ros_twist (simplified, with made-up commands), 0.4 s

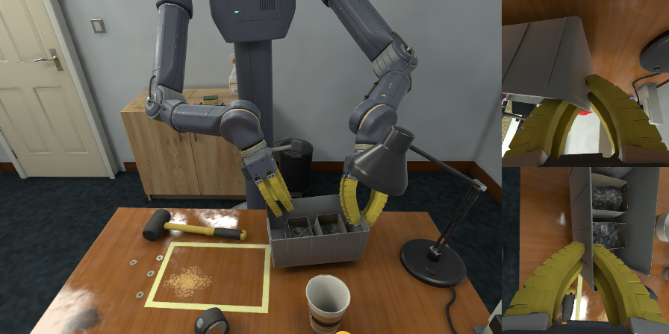R 685 -42 100, 37 36 -86, 92 -24 30, 1. L 769 108 100, 53 -28 -80, 23 96 -18, 1. Camera 1231 -182 585, -84 10 -54, 15 99 -6

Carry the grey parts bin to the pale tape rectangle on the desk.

right_twist: {linear: {x: -0.003, y: -0.004, z: 0.006}, angular: {x: 0.00, y: 0.00, z: 0.00}}
right_gripper: {position: 0.000}
left_twist: {linear: {x: -0.003, y: -0.004, z: 0.011}, angular: {x: 0.00, y: 0.00, z: 0.00}}
left_gripper: {position: 0.000}
